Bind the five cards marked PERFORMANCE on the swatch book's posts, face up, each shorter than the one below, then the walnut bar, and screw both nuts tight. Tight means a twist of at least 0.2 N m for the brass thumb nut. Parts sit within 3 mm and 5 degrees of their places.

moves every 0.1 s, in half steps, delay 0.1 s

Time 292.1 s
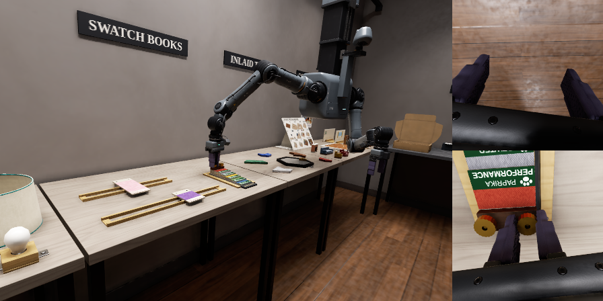C512 R489587554500600500431500427024e547465567 L707587569500600500583500556094e720563653

R500500500498608499500
R500500500500608500500
R500500500500610500500
R500500500500610500500
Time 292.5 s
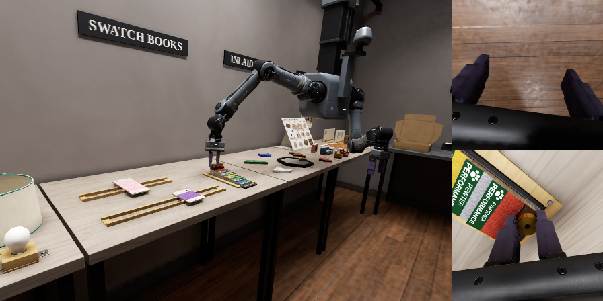C512 R489587554500600500400500502024e545463572 L707587569500600500583500556094e720563653

R500500500500610500500
R500500500500608500500
R498500499500608500500
R498500499500608500500
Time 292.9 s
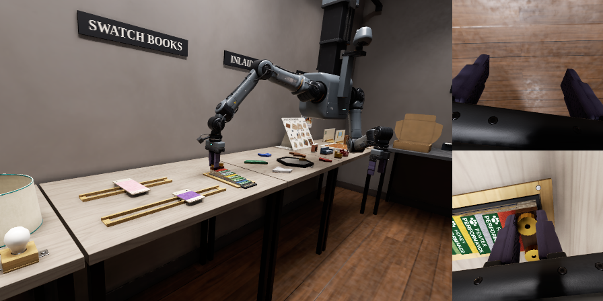C512 R489587554500600500443500582024e541462578 L707587569500600500583500556094e720563653

R498500499500610500500
R500500500500610500500
R500500500500608500500
R500500500500608500500
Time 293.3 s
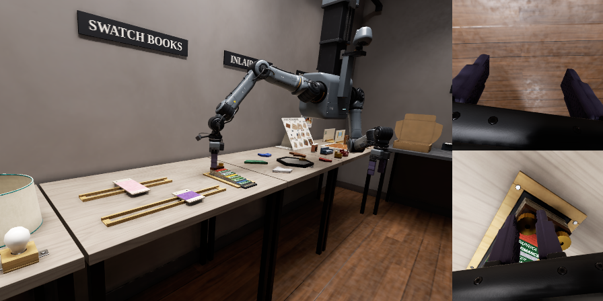C512 R489587554500600500513500599024e539463583 L707587569500600500583500556094e720563653

R500500500500608500500e484514535
R500500500500610500500
R500500500500610500500
R500500500500608500500
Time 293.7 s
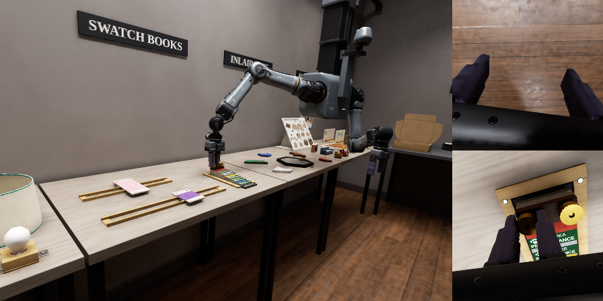C512 R489587554500600500582500557024e536465590 L707587569500600500583500556094e720563653

R500500500500608500500
R500500500500608500500
R498500499500608500500
R498500499500608500500
